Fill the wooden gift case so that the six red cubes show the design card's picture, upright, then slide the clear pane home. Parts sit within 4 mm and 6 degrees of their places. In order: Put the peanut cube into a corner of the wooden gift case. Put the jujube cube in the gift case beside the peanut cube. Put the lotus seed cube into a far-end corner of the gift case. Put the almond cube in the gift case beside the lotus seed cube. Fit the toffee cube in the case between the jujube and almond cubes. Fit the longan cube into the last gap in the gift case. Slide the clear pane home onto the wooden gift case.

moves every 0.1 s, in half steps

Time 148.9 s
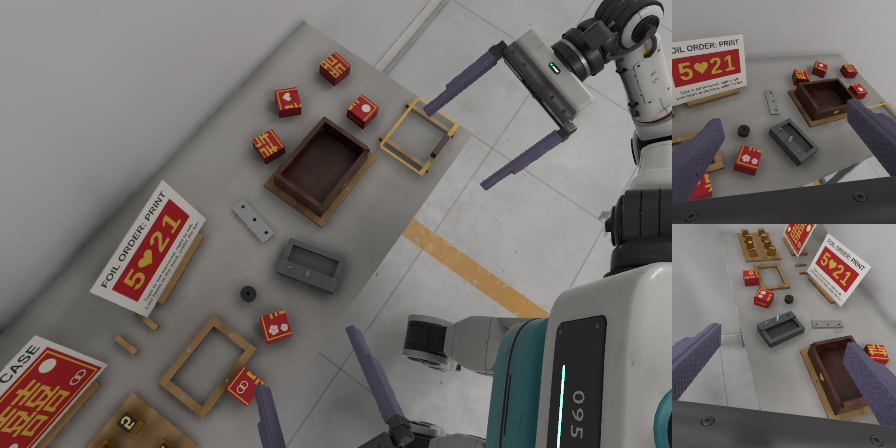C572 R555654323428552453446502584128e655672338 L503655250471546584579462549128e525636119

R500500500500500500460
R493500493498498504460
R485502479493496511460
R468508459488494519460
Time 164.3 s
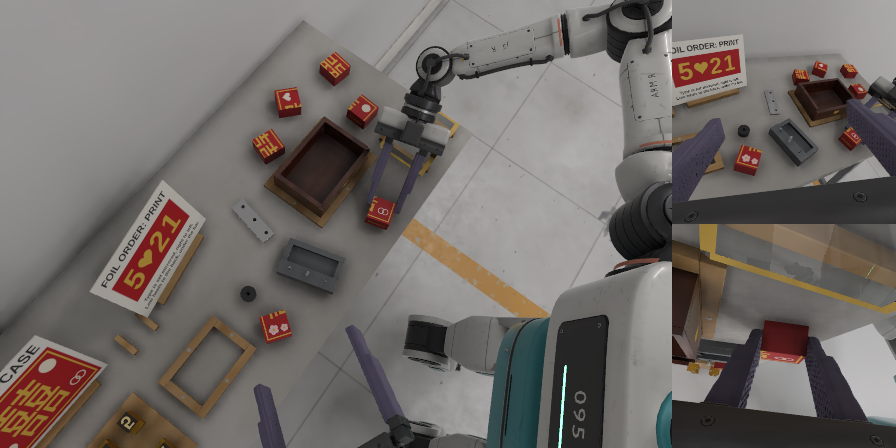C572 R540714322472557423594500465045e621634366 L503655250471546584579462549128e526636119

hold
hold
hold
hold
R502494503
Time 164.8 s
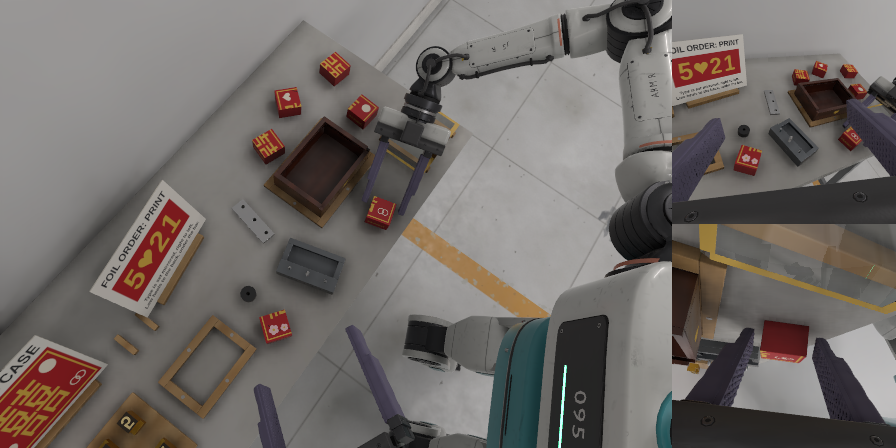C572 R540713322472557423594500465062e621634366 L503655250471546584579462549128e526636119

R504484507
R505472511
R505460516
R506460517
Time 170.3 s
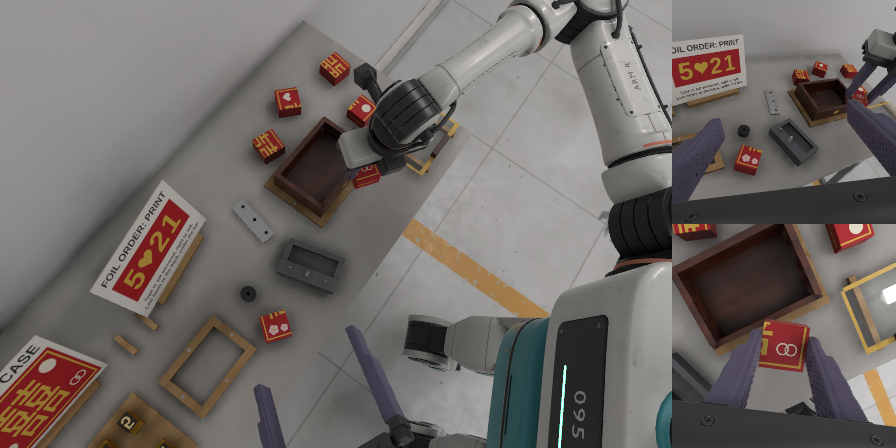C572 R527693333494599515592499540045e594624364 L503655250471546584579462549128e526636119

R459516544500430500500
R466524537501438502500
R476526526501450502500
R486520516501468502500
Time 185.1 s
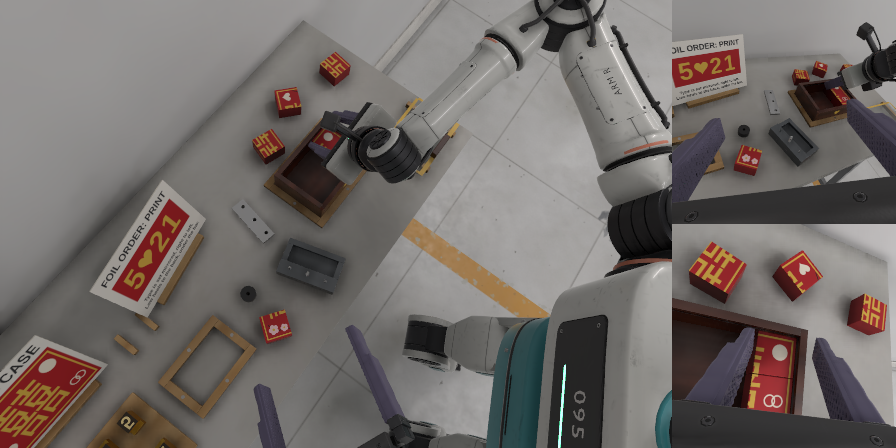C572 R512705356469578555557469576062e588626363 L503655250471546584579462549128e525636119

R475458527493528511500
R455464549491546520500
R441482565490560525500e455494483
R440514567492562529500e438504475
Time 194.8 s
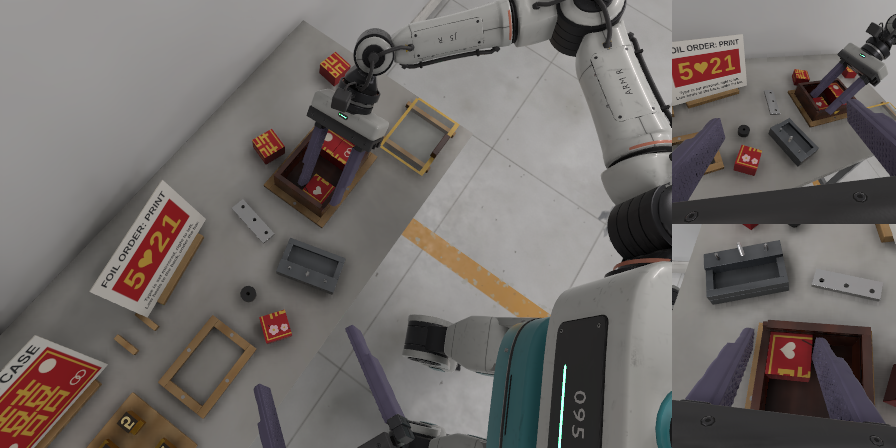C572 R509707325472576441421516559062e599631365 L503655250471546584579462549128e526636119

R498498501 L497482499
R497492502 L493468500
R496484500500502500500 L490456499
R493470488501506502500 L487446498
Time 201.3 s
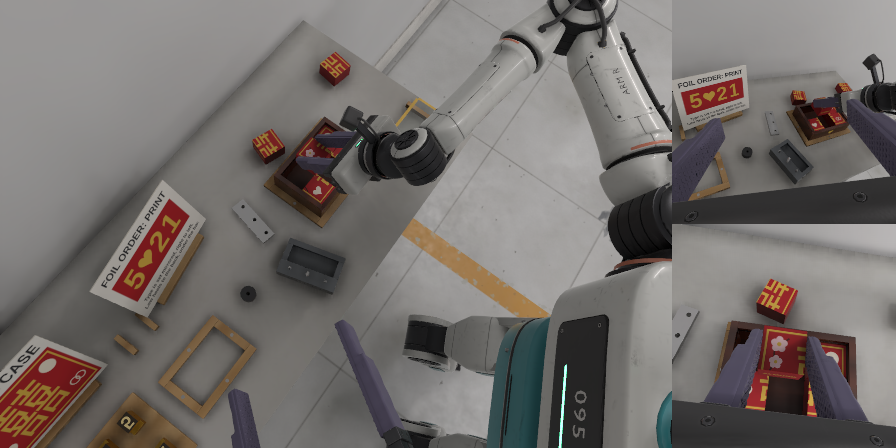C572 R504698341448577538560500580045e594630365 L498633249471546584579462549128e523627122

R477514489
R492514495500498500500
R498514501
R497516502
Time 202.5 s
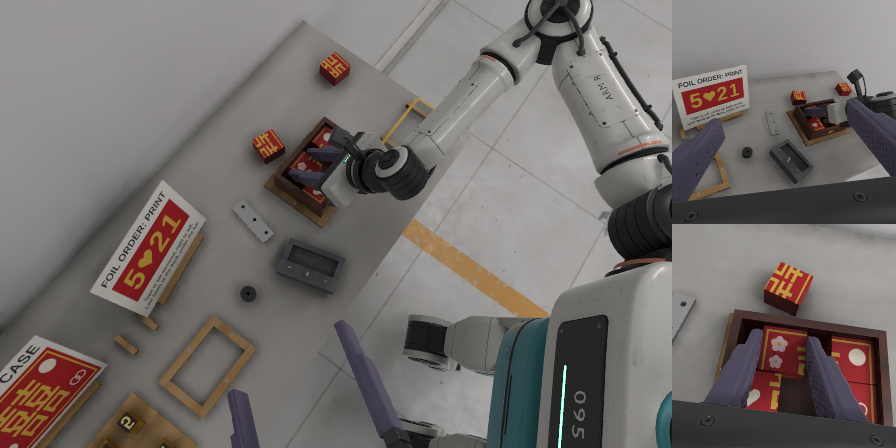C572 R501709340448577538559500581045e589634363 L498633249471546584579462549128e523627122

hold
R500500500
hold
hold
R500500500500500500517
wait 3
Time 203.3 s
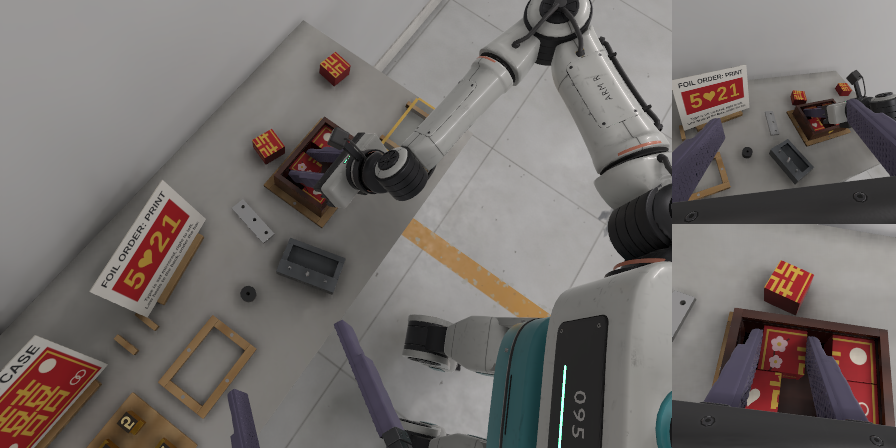C572 R501710340448577538559500581055e589634363 L498633249471546584579462549128e523627122

hold
hold
R500498500494500506500
R501492502482500513500
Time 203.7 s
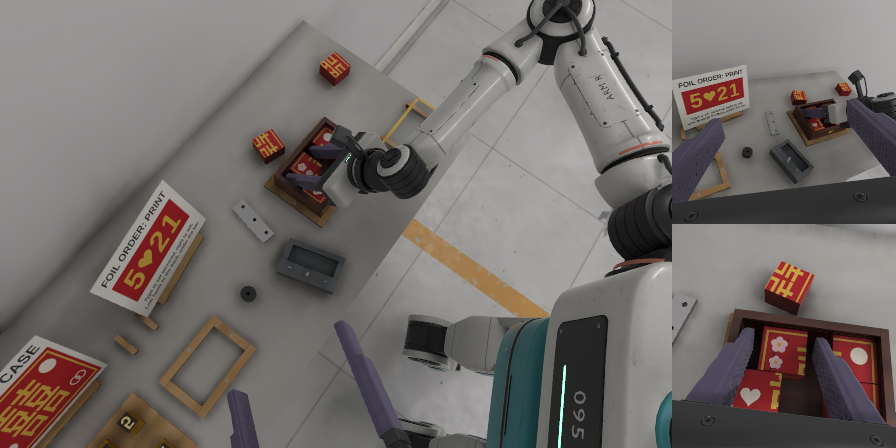C572 R501710340446576535559504581062e590634363 L498633249471546584579462549128e523627122

R502486503472500520500
R502482503468500524500
R498484497473500521500
R491490485484500512500
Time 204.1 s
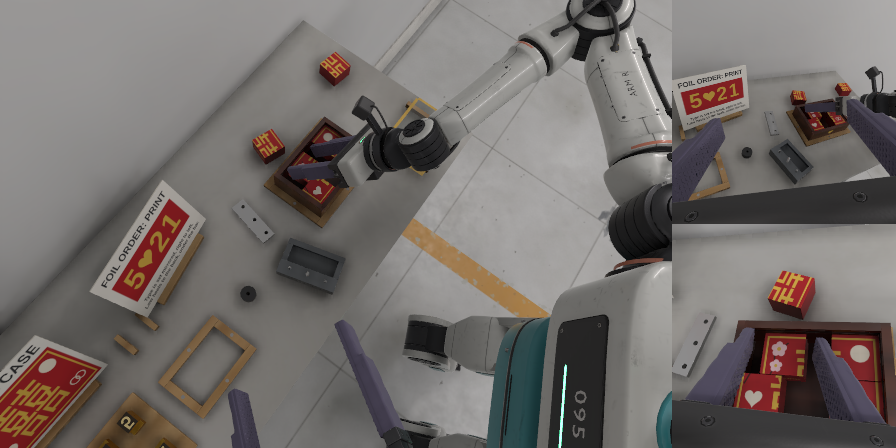C572 R501706340435573520557529577062e605635366 L498633249471546584579462549128e523627122

R484496477493498504500
R480500475
R483502480500500500500
R489500486
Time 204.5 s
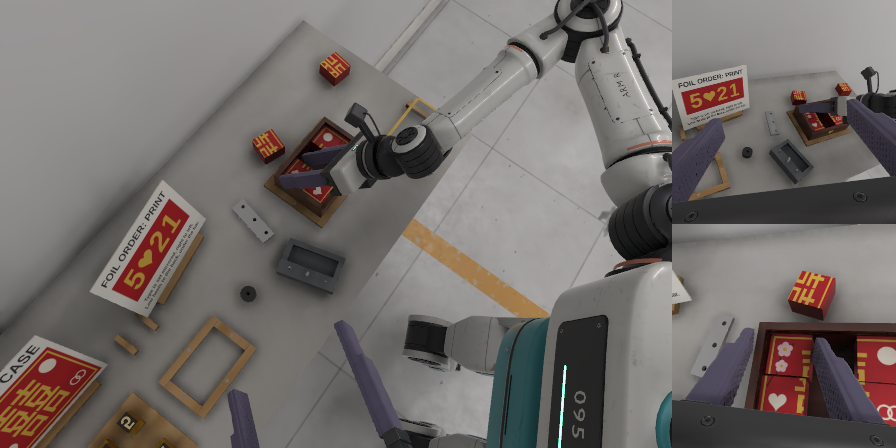C572 R497706335434573519556531577062e600635366 L498633249471546584579462549128e523627122

R496500493
hold
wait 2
R501498502
R502494503
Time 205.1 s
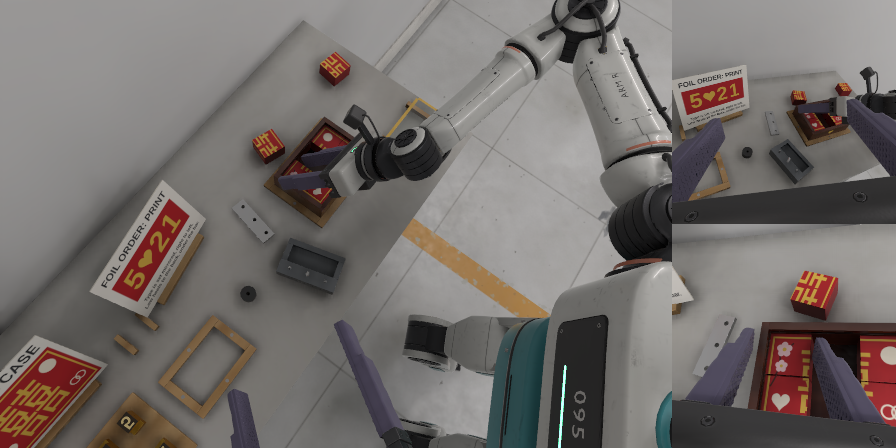C572 R497706335434573519556531577062e599635365 L498633249471546584579462549128e523627122

R500488504e500488500
R495474510505506497500
R487462520509512492500
R473468536515520486500
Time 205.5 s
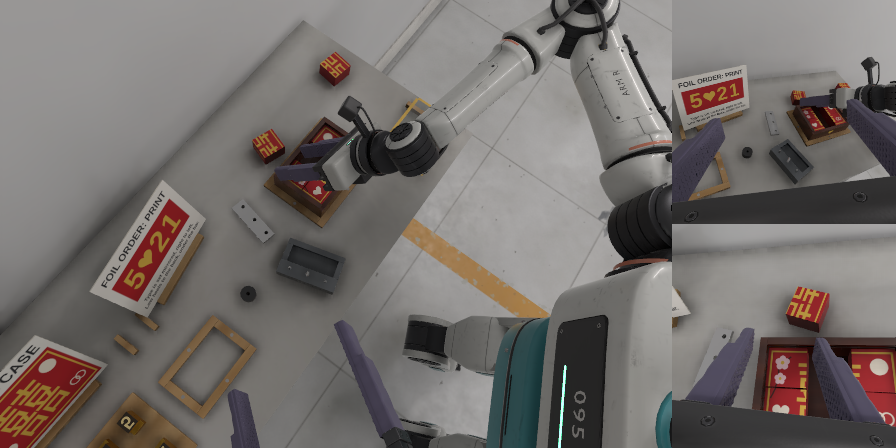C572 R496701338437574524560527575062e597632365 L498633249471546584579462549128e523627122

R460482550519528481500
R455506553521530477500
R458526550520530478500
R472534534516522483500
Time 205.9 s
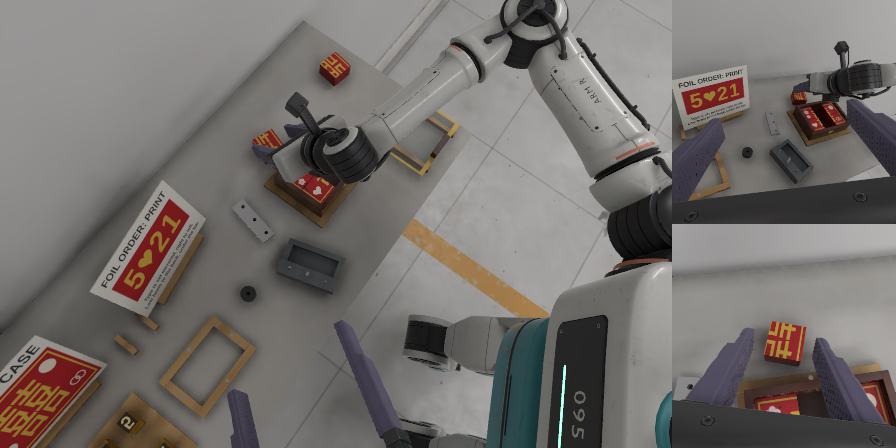C572 R486702349458577548579504561062e577631359 L498633249471547584579462549128e523627122

R484530519511514491500
R494518509505506497500
hold
hold
hold
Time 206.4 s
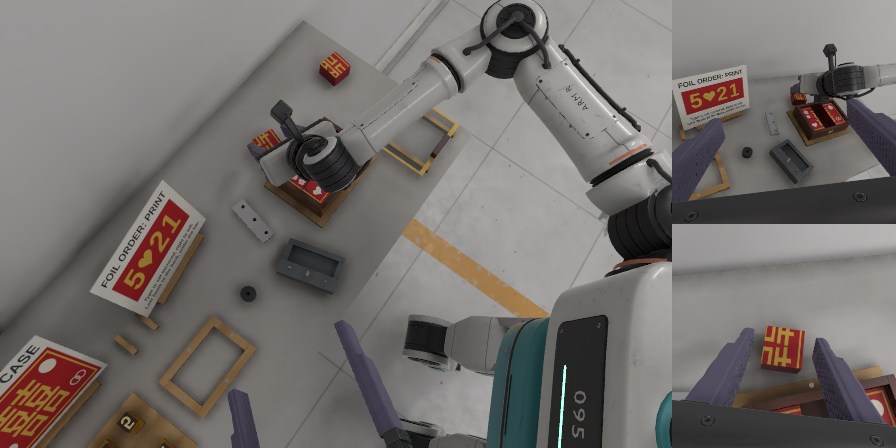C572 R485705351463576553581500558062e570633355 L498633249471546584579462549128e523627122

R499506503500500500490
R497514507
R494522509
R494526509
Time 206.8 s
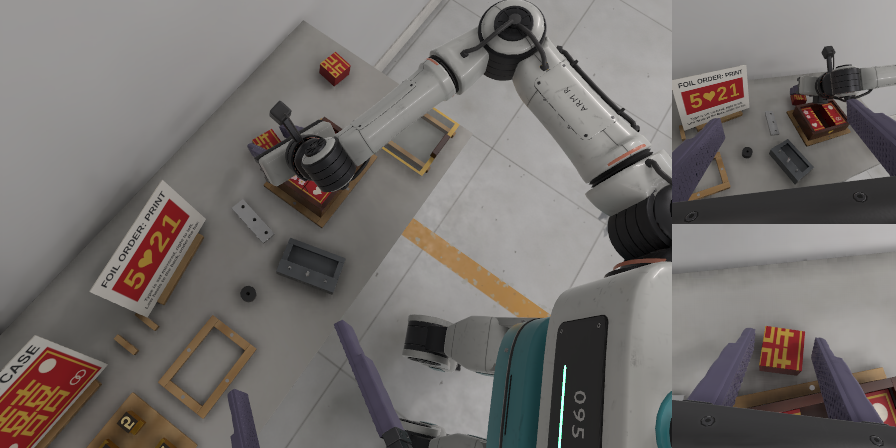C572 R484708352463576553581500558052e570634355 L498633249471546584579462549128e523627122

R495524508
R497518507
hold
hold
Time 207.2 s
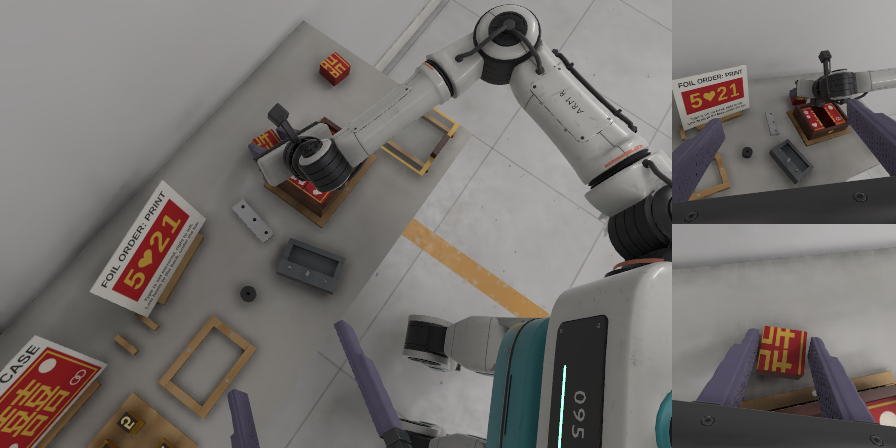C572 R484712354463576553581500558052e570636355 L498633249471546584579462549128e523627122

hold
R500500500500500500497
R500500500500500500496
hold
hold
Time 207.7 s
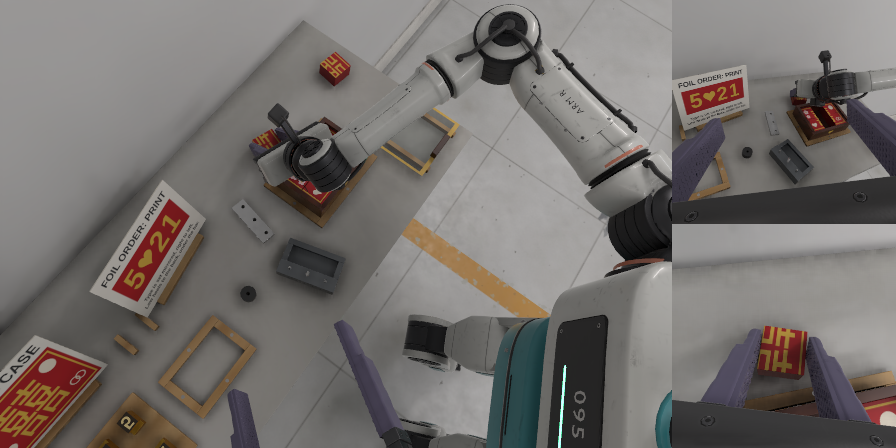C572 R484712353463576553581500558048e570636355 L498633249471546584579462549128e523627122

R500500500500500500497
hold
R500500500500500500497
hold
R500494500
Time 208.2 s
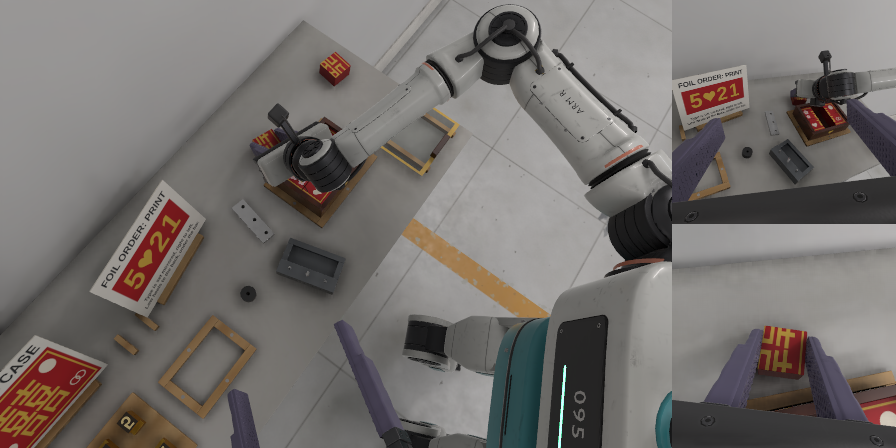C572 R484712353463576553581500558045e570636355 L498633249471546584579462549128e523627122

R500484500
R500466500500496500500e509478506
R504450500500488500500
R511444498500476500500
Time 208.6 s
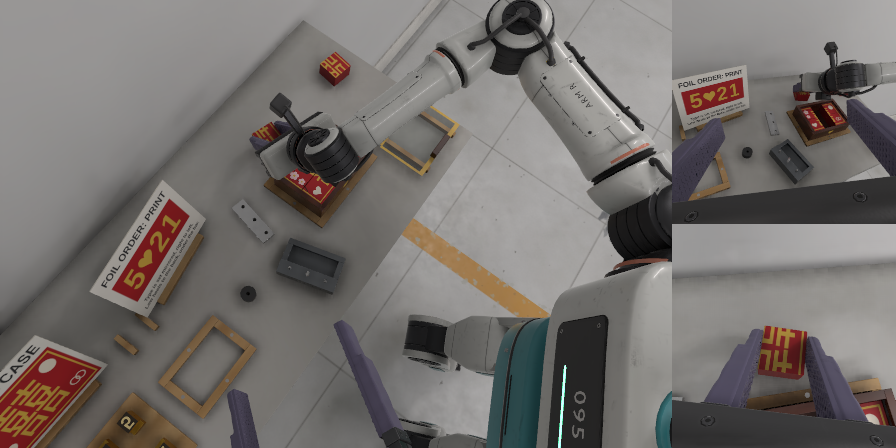C572 R484703353459576550577500563045e572632356 L498633249471546584579462549128e523627122

R516444495500458500500
R524450493500444500500
R533460489499434498500
R539470488499428498500
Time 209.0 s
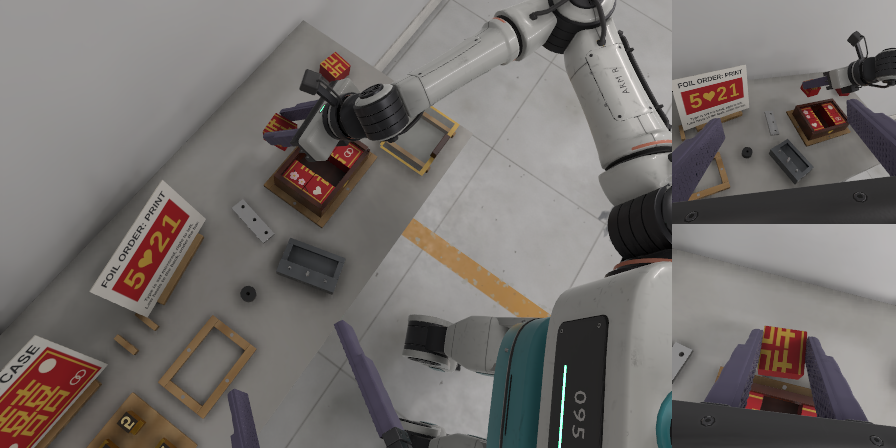C572 R489694352444577532549500587045e592629364 L498633249471546584579462549128e523627122

R541478486500428500500
R541484486500430500500
R539488488500434500500
R538494489500436500500
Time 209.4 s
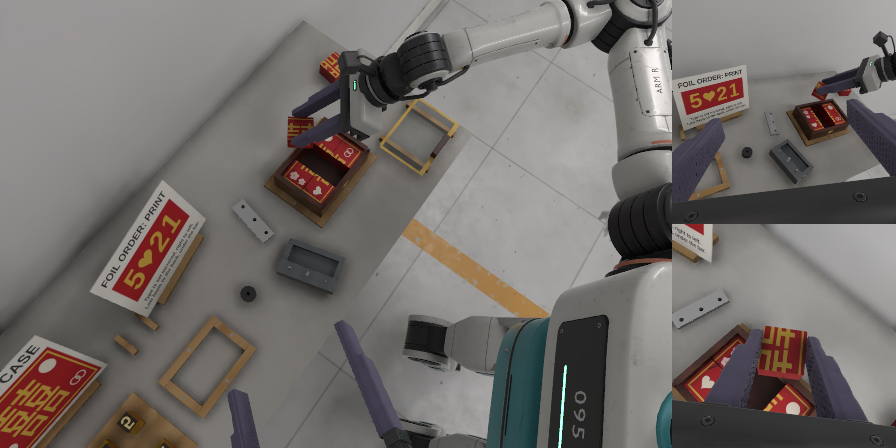C572 R499690349436576496494501600045e614630366 L498633249471546584579462549128e523627122

R539502488502436499500
R539506488502438499500
R538510486499434498500
R540516485499428498500
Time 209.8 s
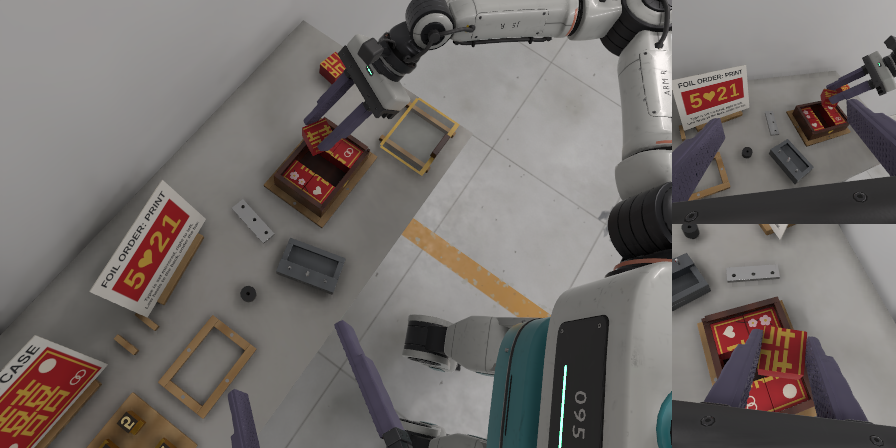C572 R506691347443577471455500589045e619631366 L498633249471546584579462549128e523627122

R537520487500432500500
R529522489498442501500
R519518493500460500500
R511514495500476500500e477494500 Le501500502
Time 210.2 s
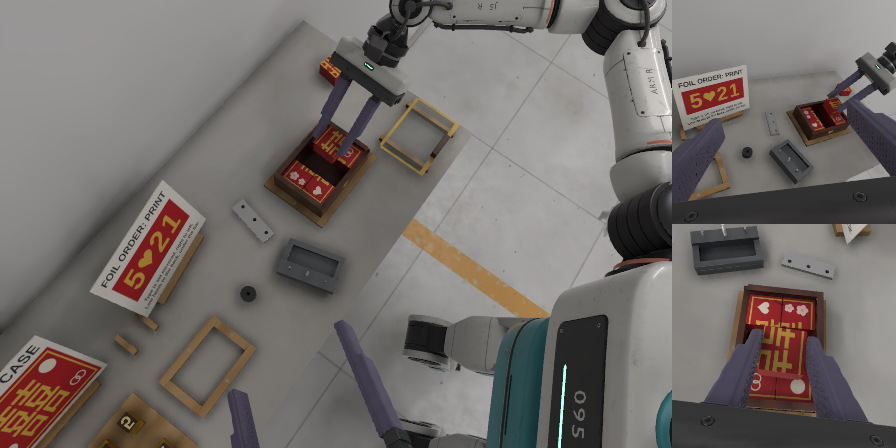C572 R513695345460576449422501563045e613632366 L498633249471546584579462549128e523627122

hold
R500502500
hold
hold
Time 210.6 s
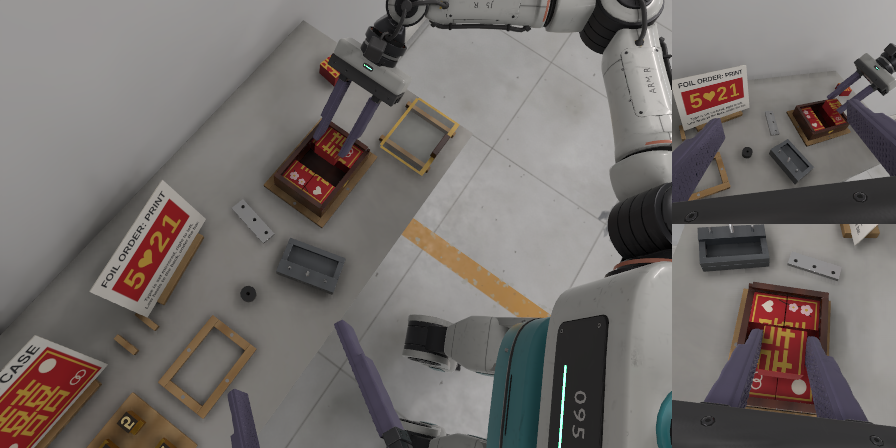C572 R513696344462576447420501559045e611631366 L498633249471546584579462549128e523627122

R499500498502498499500
R492502491507498496500
R484504482512500493500
R481504477515500491500
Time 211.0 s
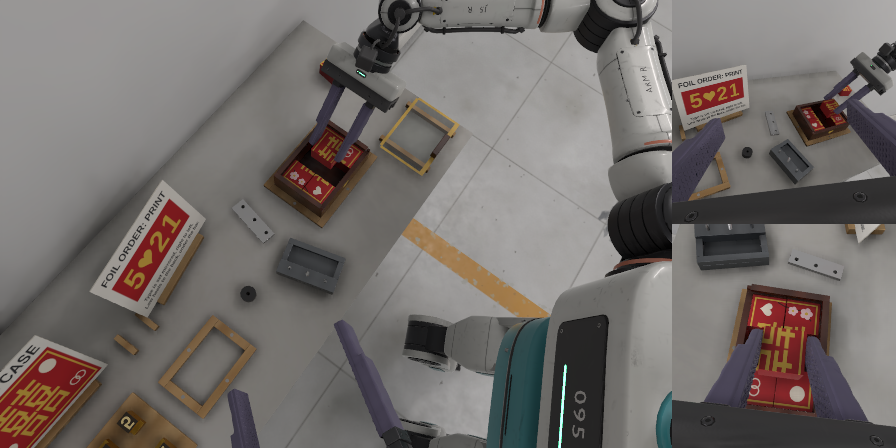C572 R511697342466581452419500559045e609630366 L498633249471546584579462549128e523627122

R482508478515500491500
R489518486
R497528495
R500524500
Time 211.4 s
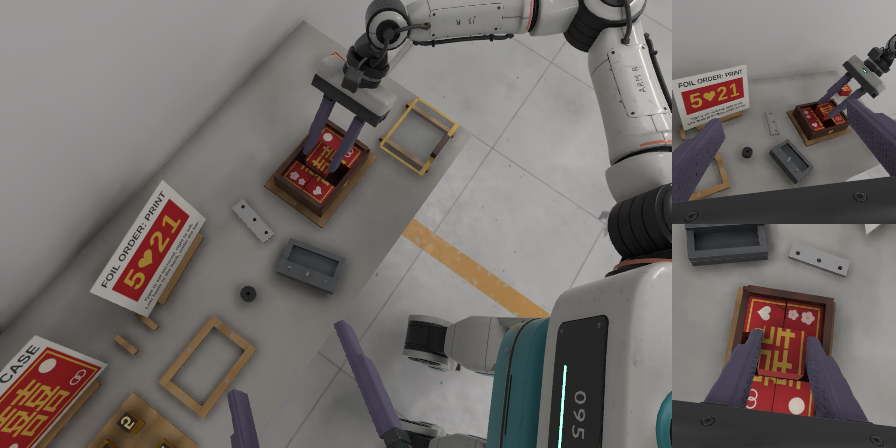C572 R509701339468584456419500559045e604630366 L498633249471546584579462549128e523627122

R499514498
R499508498497500502500
R501508502494500506500
R502514503487500510500
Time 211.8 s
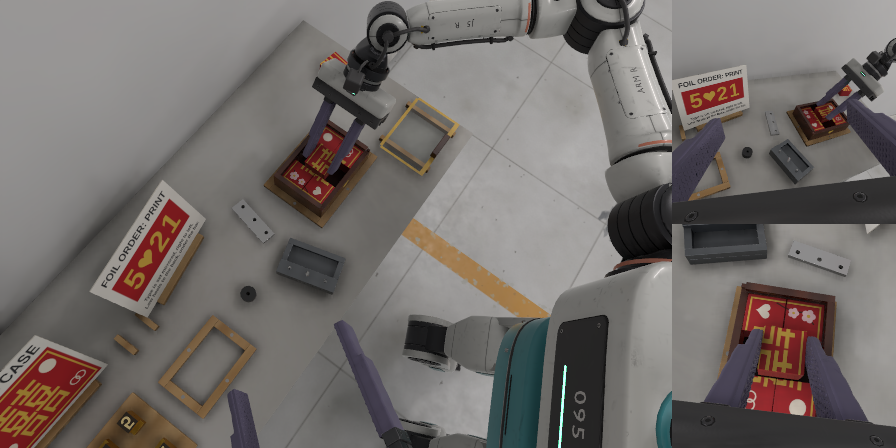C572 R509704339466582454419500559045e604631366 L498633249471546584579462549128e523627122

R504520502484500512500
R502524503489500509500
R501524502495500503500
R500518500
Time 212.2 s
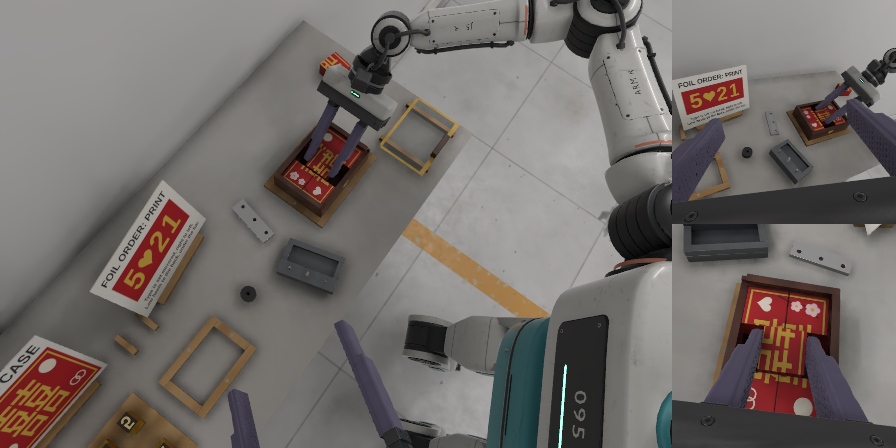C572 R509708340462576448419500559045e606633366 L498633249471546584579462549128e523627122

R500510500
hold
R500502500
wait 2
R500502500500500500517
hold
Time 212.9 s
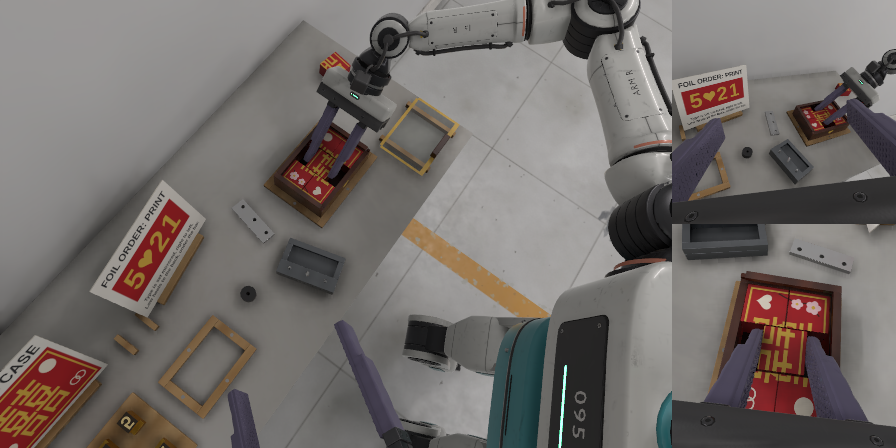C572 R509709340462576448419500559045e605633366 L498633249471546584579462549128e523627122

hold
hold
hold
hold
R500496500506500506500
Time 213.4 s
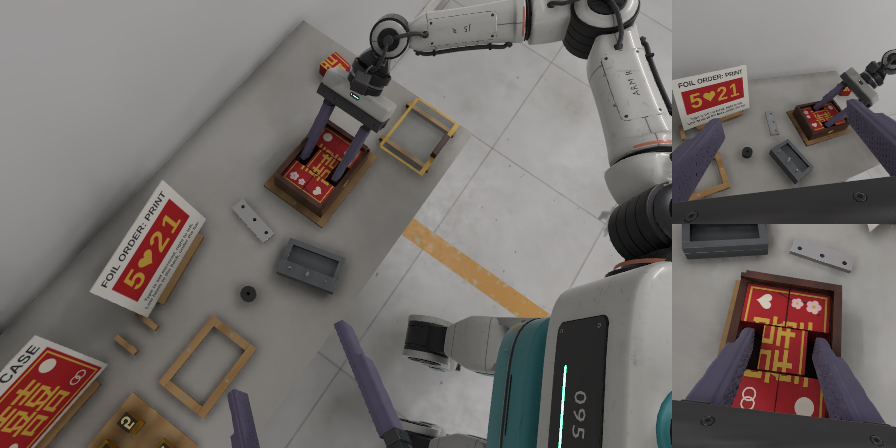C572 R509710340462576448419500559062e605633366 L498633249471546584579462549128e523627122

R502490499513500518500
R503484498520500528500
R502482499525500534500
R497482502521500530500
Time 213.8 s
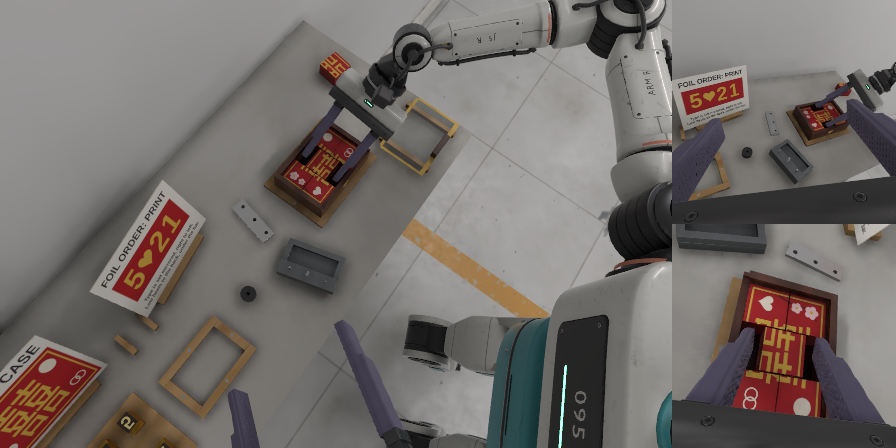C572 R510707339451575457420481558062e616633366 L498633249471546584579462549128e523627122

R486488508510500517500
R479498515
R476502517
R479502515
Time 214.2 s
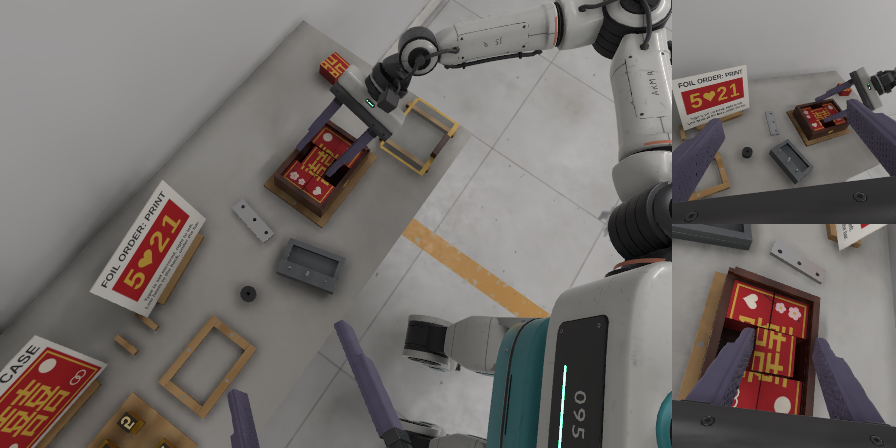C572 R506706342443573462423468556062e616633366 L498633249471546584579462549128e523627122

R485500509
hold
R497500502
hold
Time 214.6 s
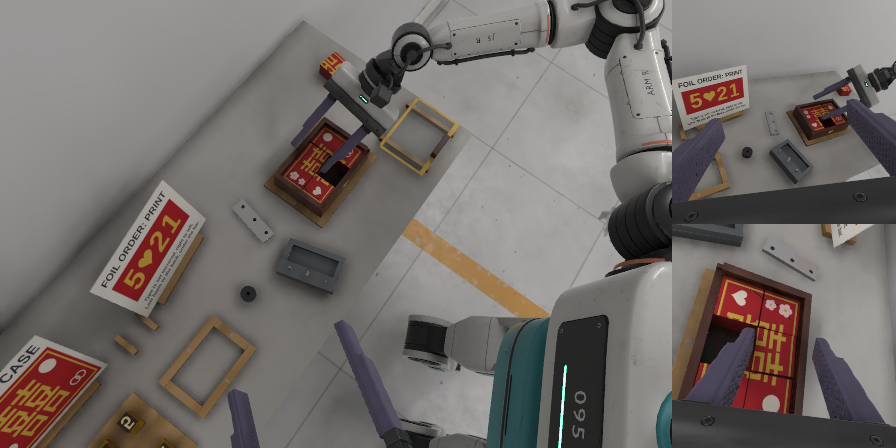C572 R504706343443573462423469556062e614633366 L498633249471546584579462549128e523627122

hold
hold
R502500499
R502498499
R503492498
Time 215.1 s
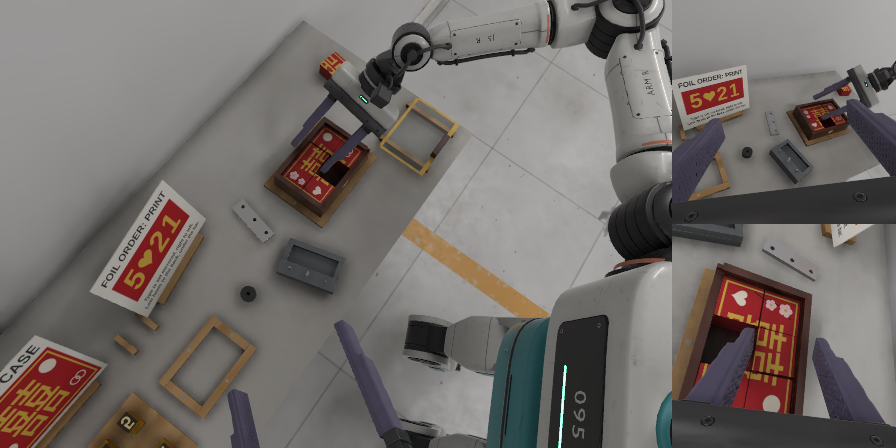C572 R504706343443573462423469556062e614633366 L498633249471546584579462549128e523627122

R506482501502496499500
R507468512507488493500
R508460528513478487500
R509458549521464480500e449478501 Le501500502
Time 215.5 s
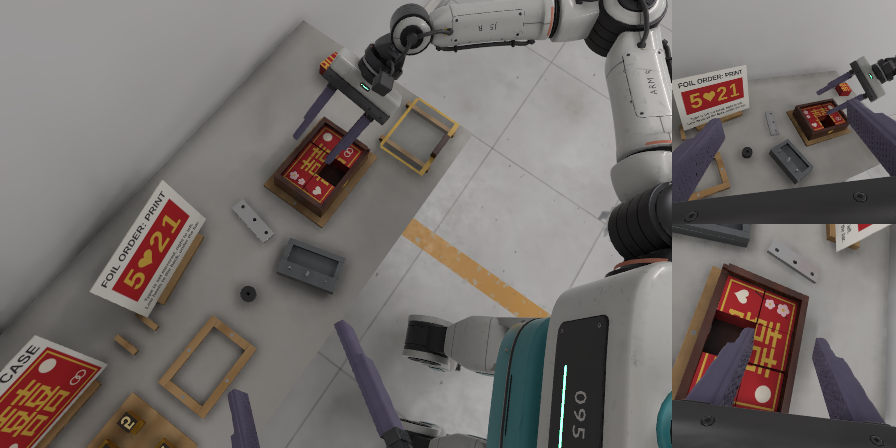C572 R506699346450577461417470547062e613632366 L498633249471546584579462549128e523627122

R514460569529450475500
R519466587536444475500
R523480599540440478500
R525496605543440483500
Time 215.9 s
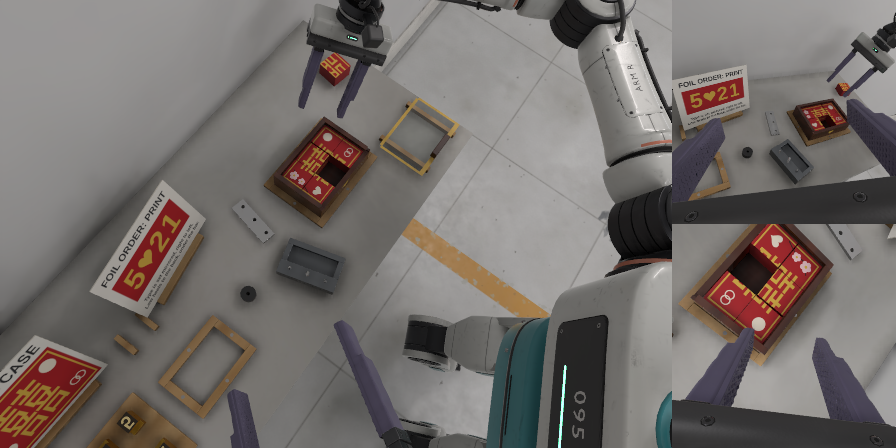C572 R509692364479592468402479504062e596627365 L498633249471546584579462549128e523627122

R524510607547440488500
R524524607548440494500
R524534603547440499500e503498501
R521544591544444503500e525502506
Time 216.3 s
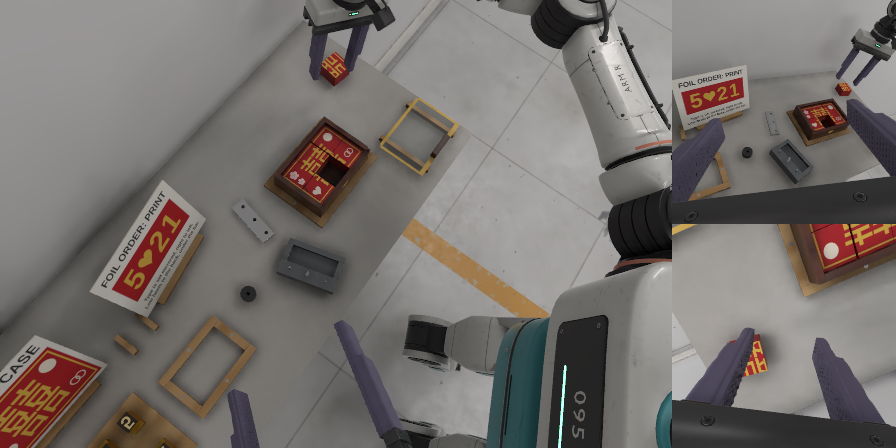C572 R515696386492600495411490455062e590625363 L498633249471546584579462549128e523627122

R515544573539450506500
R510536550529462508500
R506526529518476506500
R503514512509490504500
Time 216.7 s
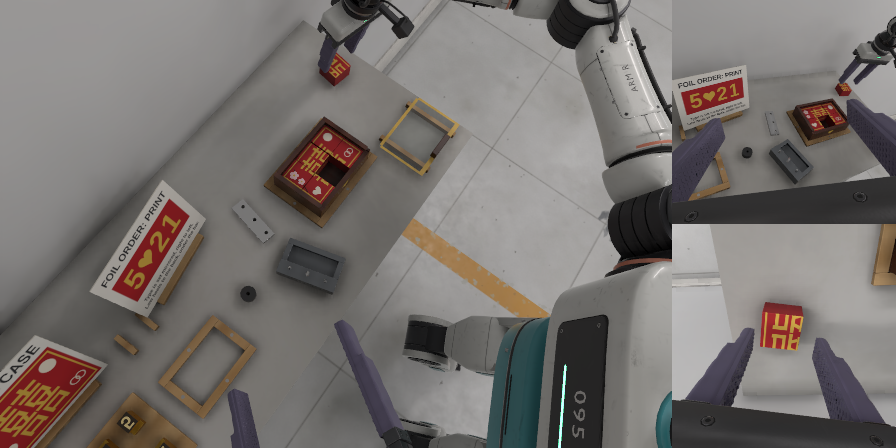C572 R517704397486598513427499432062e597627365 L498633249471546584579462549128e523627122

hold
hold
R500500500500500500500
R500500500500500500490
R500506500
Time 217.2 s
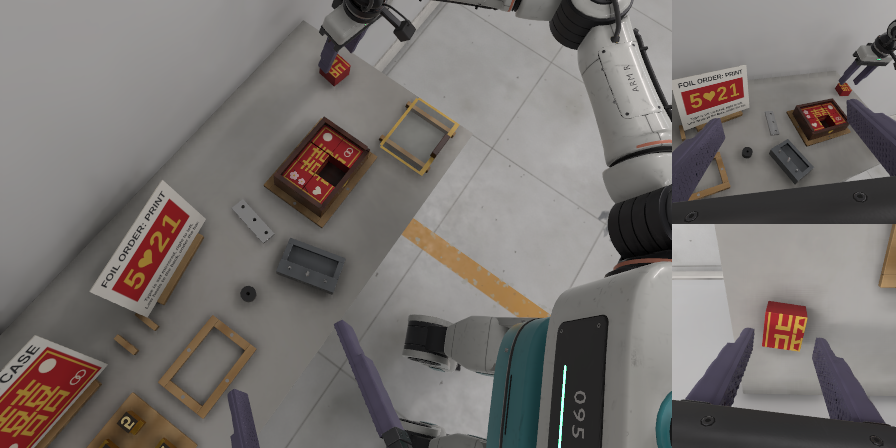C572 R517705398485598515429500430062e598627365 L498633249471546584579462549128e523627122

R499514503
R498522504
R498528504
R498524501
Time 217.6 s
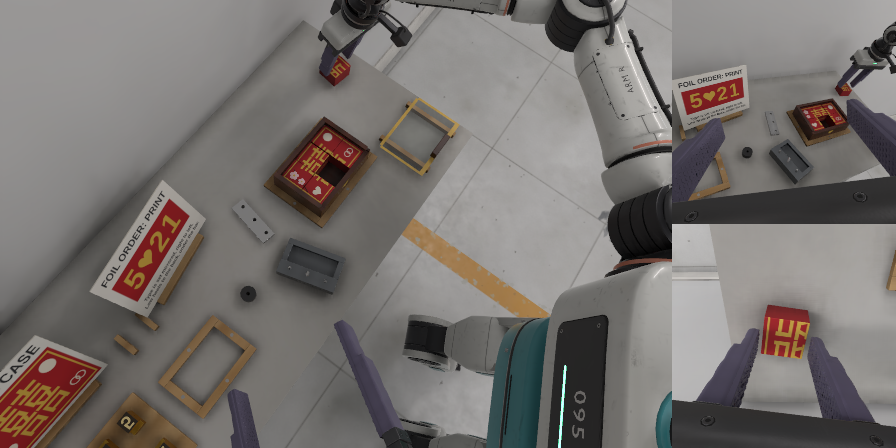C572 R517710399485598515429500430052e596629365 L498633249471546584579462549128e523627122

R501516502
R500508500
R500504500
hold
hold
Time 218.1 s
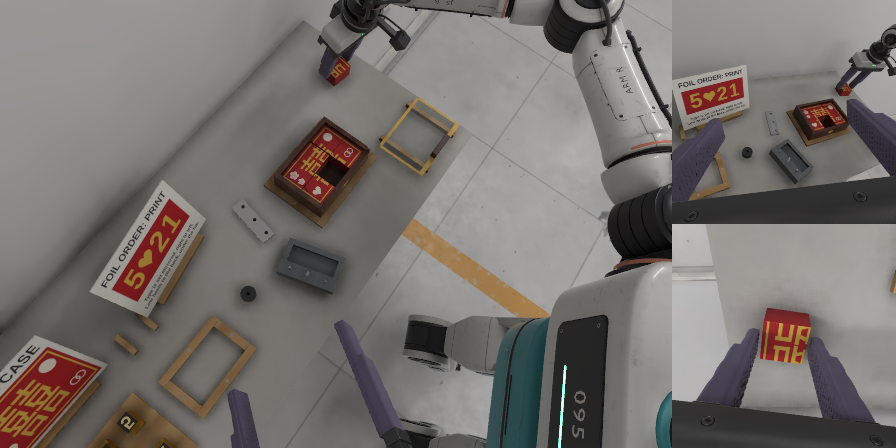C572 R517712399485598515429500430052e596629365 L498633249471546584579462549128e523627122

R500500500499500498497
R500500500499500498496
hold
R500500500500500500497
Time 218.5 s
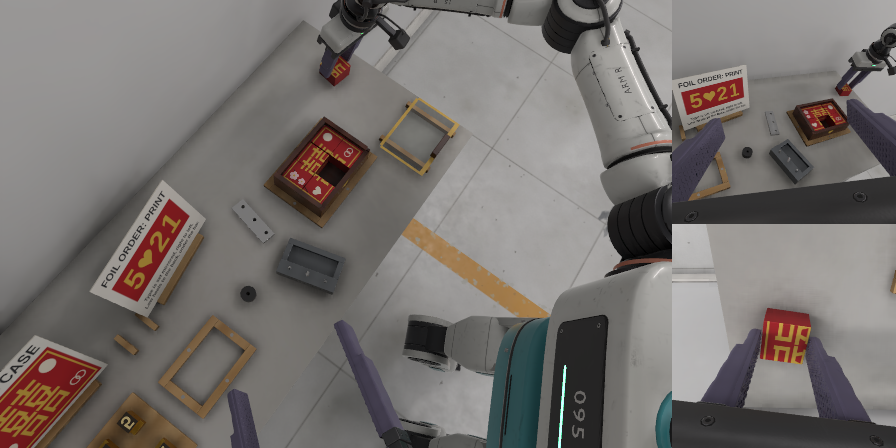C572 R517712399486598514429500430048e595629365 L498633249471546584579462549128e523627122

hold
R500500500500500500497
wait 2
R500498500
R500486500
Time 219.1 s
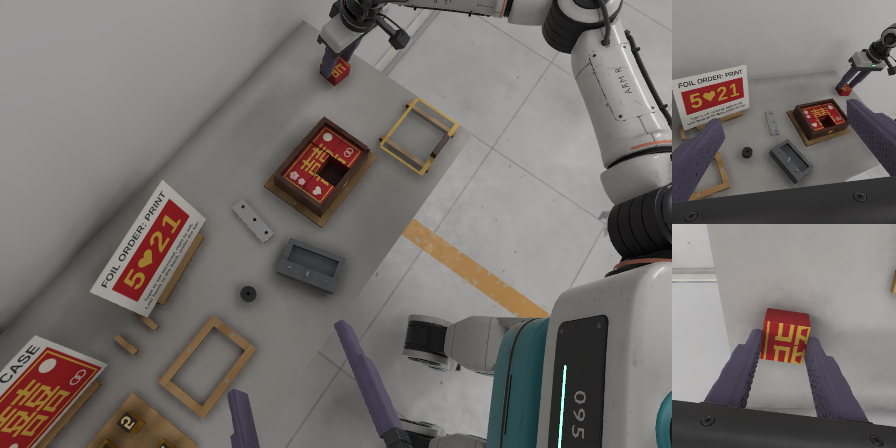C572 R517712399486598514429500430045e595629365 L498633249471546584579462549128e523627122

R499470498501502502500
R500450488501510502500
R499432475500520500500
R497426445500540500500
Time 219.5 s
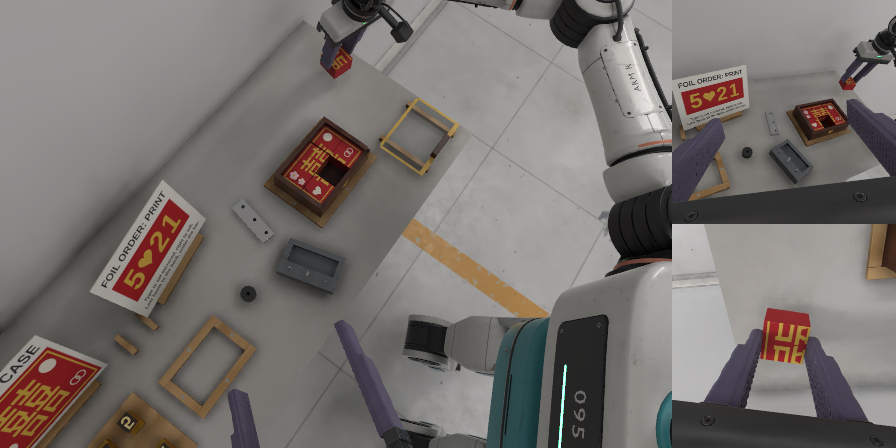C572 R517699395487598516421500438045e598627365 L498633249471546584579462549128e523627122

R495430419500556500500
R494442398500566500500e477470493
R493458382499572498500
R494476372499572498500
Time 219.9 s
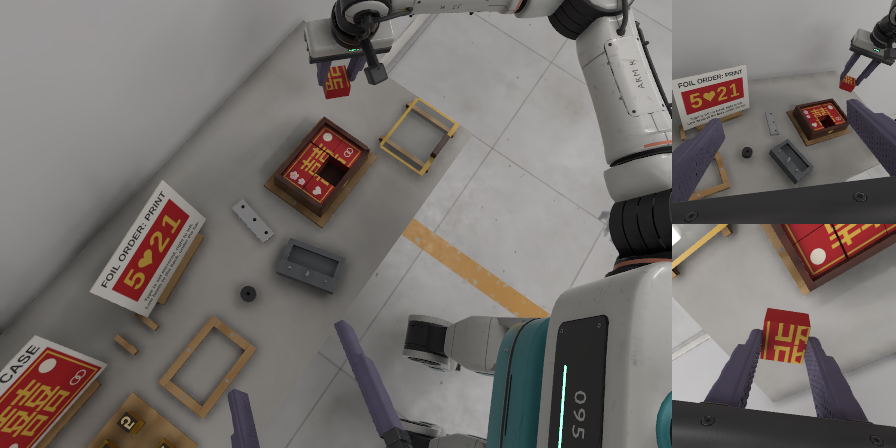C572 R515688372497598521401500484045e594621364 L498633249471546584579462549128e523627122

R495492369500572500500
R496510371498574501500
R494524377497574499500e431488472
R494534395497568499500
